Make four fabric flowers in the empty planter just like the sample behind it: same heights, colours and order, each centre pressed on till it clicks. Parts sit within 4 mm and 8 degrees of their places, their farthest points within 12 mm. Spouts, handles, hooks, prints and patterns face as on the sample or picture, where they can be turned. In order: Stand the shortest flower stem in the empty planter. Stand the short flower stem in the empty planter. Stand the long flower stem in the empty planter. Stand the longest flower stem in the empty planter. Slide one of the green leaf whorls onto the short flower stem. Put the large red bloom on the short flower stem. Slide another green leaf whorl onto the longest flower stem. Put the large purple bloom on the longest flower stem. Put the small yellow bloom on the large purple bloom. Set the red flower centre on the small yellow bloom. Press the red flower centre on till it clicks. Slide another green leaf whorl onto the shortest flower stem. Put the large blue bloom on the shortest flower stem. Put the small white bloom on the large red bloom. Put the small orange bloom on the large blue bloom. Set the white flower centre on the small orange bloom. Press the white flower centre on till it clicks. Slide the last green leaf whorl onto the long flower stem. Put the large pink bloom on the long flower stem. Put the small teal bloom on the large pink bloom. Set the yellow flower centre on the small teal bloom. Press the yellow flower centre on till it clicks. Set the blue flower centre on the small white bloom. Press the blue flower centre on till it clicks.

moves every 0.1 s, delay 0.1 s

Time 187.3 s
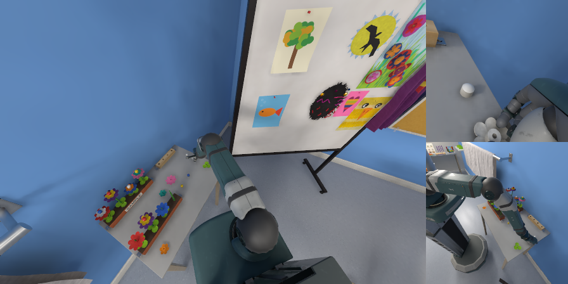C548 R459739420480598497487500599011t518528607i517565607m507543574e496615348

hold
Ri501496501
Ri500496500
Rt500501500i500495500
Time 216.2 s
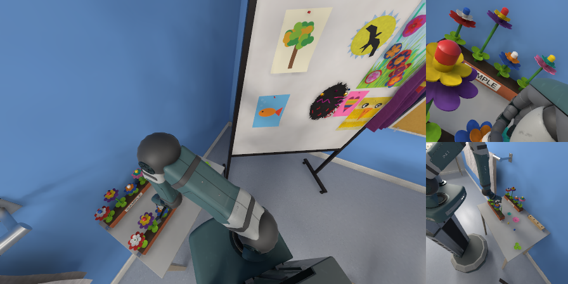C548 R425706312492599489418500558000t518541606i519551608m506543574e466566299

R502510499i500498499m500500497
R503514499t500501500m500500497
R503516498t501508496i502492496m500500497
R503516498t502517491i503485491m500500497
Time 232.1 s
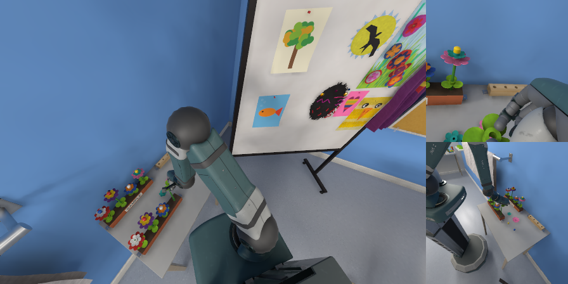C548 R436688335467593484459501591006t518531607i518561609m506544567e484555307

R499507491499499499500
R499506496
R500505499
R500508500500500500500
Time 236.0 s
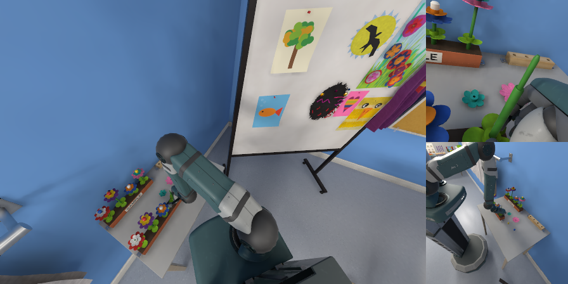C548 R436723331469593481456503590006t518531607i518561608m506544567e466586318

Rt500496500i500504500
Rt500495501
Rt500498500i500504500m500500502
Rm500499504
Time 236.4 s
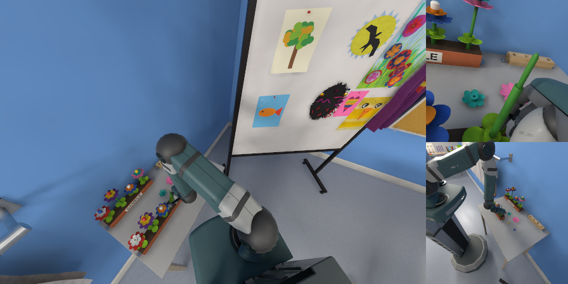C548 R436723331469593481456503590011t518528607i518564608m506544567e466586318

Rm500499505
R501498501t499501499i499500499m500500504
R502493501m500500503
R504490504500501500500
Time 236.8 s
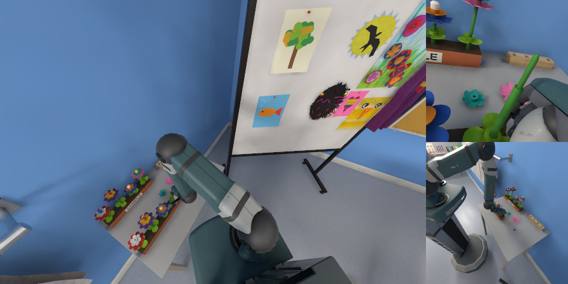C548 R436723331469593481456503590012t518528607i518566608m506543572e466586318

R508493510500503500500
R509496521501504499500m500500501
R502498535501503497500
R491498545502501496500
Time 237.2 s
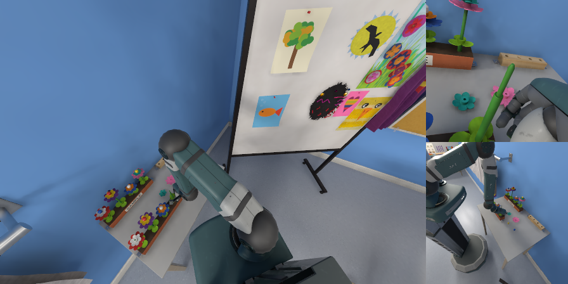C548 R439720335469593483460503591011t517528606i517566608m506543574e469583320

R481498548503498495500
R476501547504496495500
R472506545505494495500
R473515539505493495500
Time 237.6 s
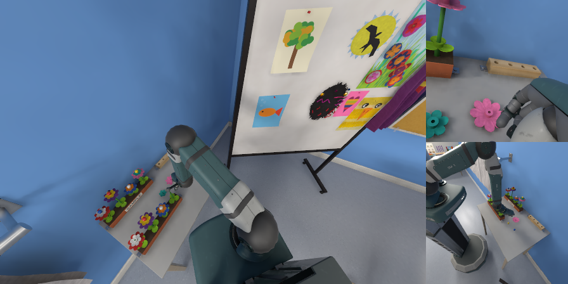C548 R432720354475596486458502591011t517528606i517566608m506543574e473583324

R477525530504494496500
R485530520502496498500
R492527510501498499500
R498518504501499500500
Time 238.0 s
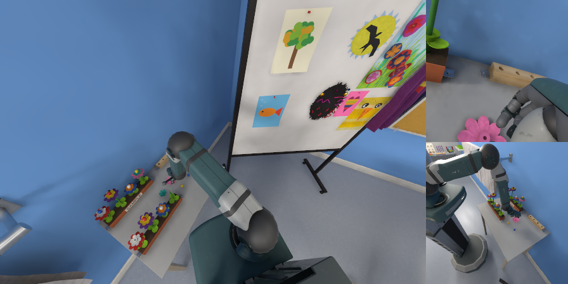C548 R423729366482598489451501587011t517528606i517566608m506543574e471595328

R500508501
R501502500
hold
hold
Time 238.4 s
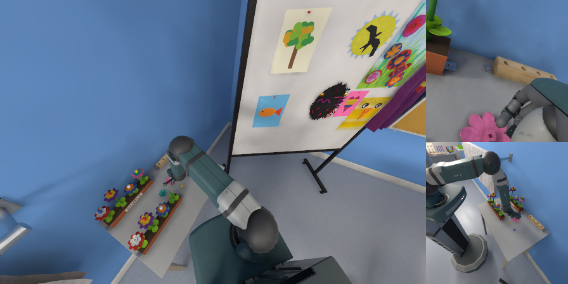C548 R422733367482598490450500587011t517528606i517566608m506543574e470599329

R499503504
R497506507
R497508507500501500500
R497509506
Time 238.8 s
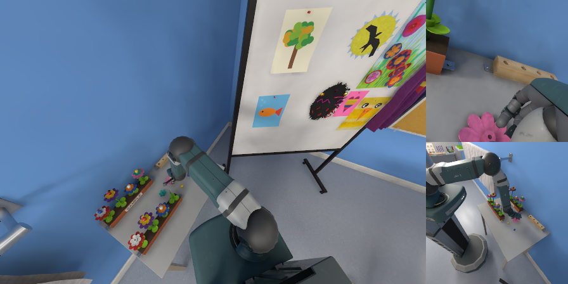C548 R422734369482598490451500587011t517528606i517566608m506543574e470601329

R499509503
R500508501
R501507500
R500505501
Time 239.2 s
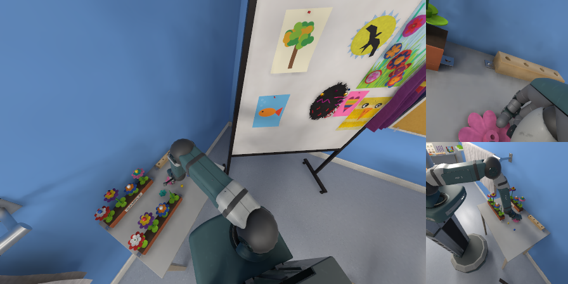C548 R421738370482598490451500587011t517528606i517566608m506543574e469605330

hold
hold
hold
Rt500505500i500495500
hold
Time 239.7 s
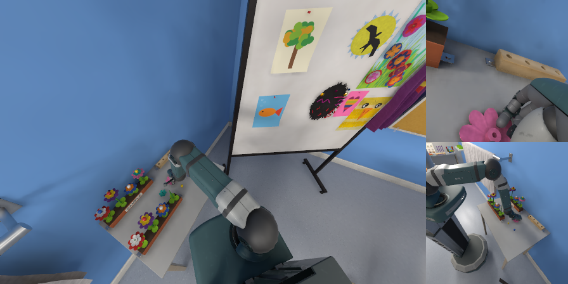C548 R421739370482598490451500587011t517528606i517566608m506543574e469606330

hold
Ri501495500
Ri500495500
Rt500498500i500499500
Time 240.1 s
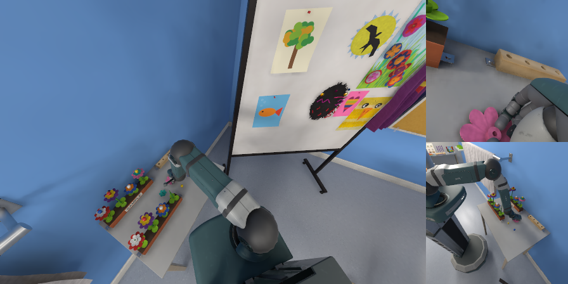C548 R421739370482598490451500587004t517533606i518561608m506543574e469606330

Rt500500499i500499498m500500499
Rt501502498i501498498m500500497
R500497499
R500490499t501503499i501497499m500500497
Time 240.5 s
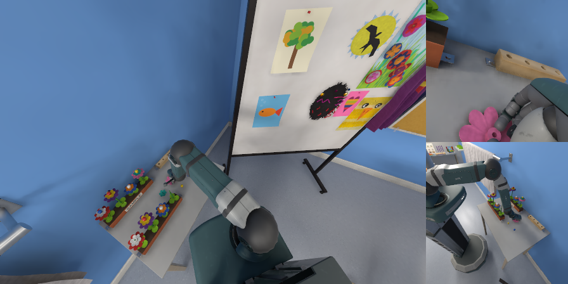C548 R421739370482598490451500587004t517532606i518559607m506543573e469606330

R502480496m500500497
R505468489500499500500i500496499m500500497
R508460481500498500500m500500497
R511455475500498500500m500500497
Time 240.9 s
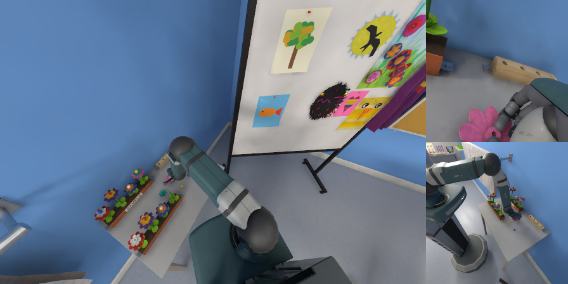C548 R422732368482598490451500587003t518533606i519560608m506543569e470598329

R512454472499498500500
R512453471499497500500m500500497
R512454470500497499500
R512454469500497499500
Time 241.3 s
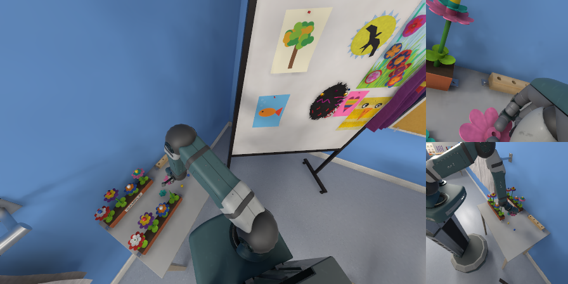C548 R427713358482598490448499586003t518533606i518559608m506543566e473579322

R512456469499497500500
R511457469499497500500
R510464474499497499500
R507475480500497499500
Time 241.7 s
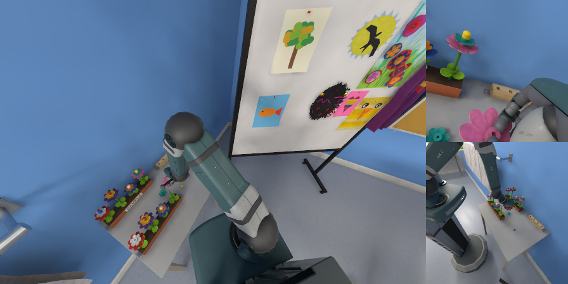C548 R432695346482598489445499583003t518533606i518559608m506543565e480561312

R503487488
R500495495
hold
hold
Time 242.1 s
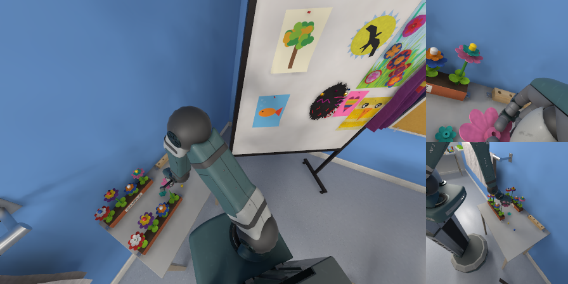C548 R434688340483598489442500582003t518533606i518559608m506543565e484554307

R501500495500500500500
R503501490499499500500
R504504483499498500500
R505506479499498500500
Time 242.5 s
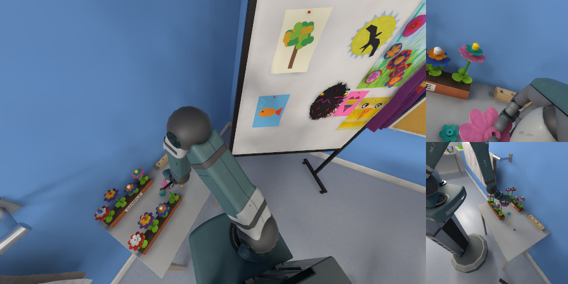C548 R435688338483598488442500581003t518533606i518559608m506543565e484554306

R504508482499498500500
R503508489
R501506495
R500505498
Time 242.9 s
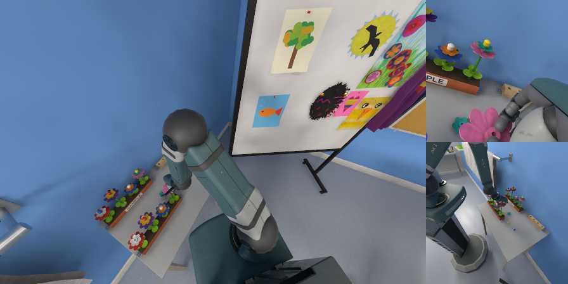C548 R436691332483598486440501580003t518533606i518559608m506543565e482555305

R500504499
R500505499
R500507500t499502499i501496498m500501500
R500510500
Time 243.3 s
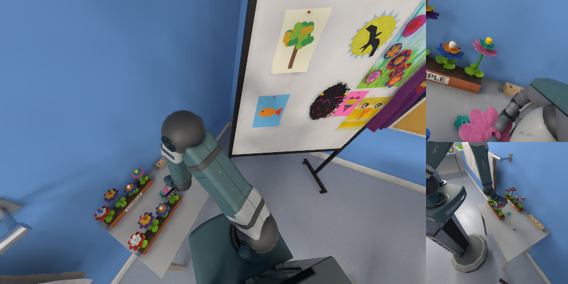C548 R436693331483598486440501580003t518533606i518559608m506543565e481556306

R500513501
R500515500
R500514500
R500511500
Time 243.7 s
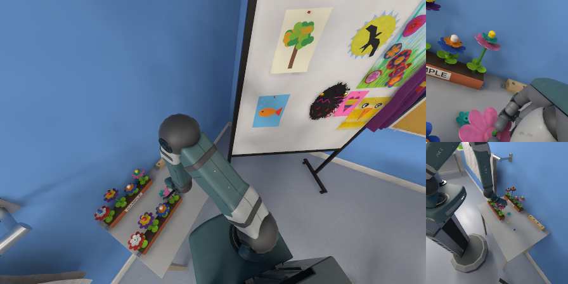C548 R436699331484598486440501580004t518533606i518559608m506544565e478560308

R500506500
hold
hold
Rt500501500i500498499
Rt500500499i500499500
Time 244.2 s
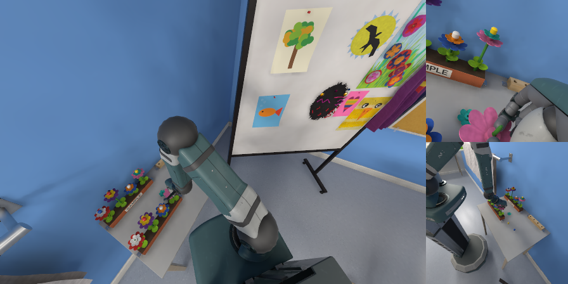C548 R436701331483598486440501580004t518533606i518559608m506544565e476563310

Rt500498500i500502500
Rt500495500i500504500
Rt500495502i500505500
Rt500497500i500505500
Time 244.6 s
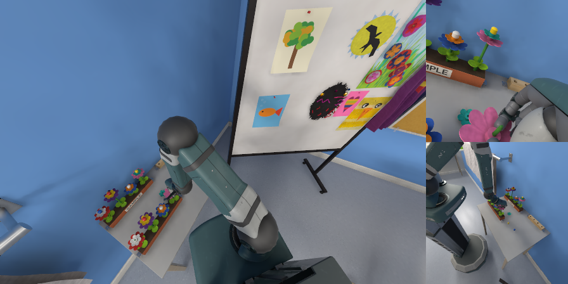C548 R436701331483598486440501580006t518531606i518561608m506544565e476563310

Rt500499500i499503500m500499505
hold
R501495501m500500506
R501489501m500500505
